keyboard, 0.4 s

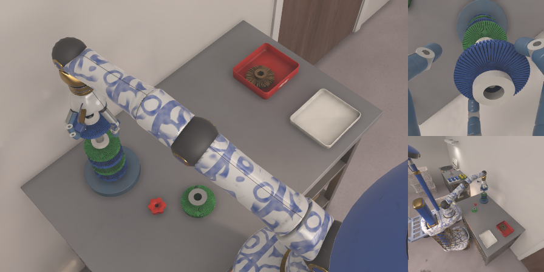R -301 950 661, 0 100 0, -86 0 52, 101, tips 0 -53 147, 54 27 147, -55 27 147. Base. Camera 1232, -3 84 54, 100 3 0

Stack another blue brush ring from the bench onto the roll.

> f10 x15
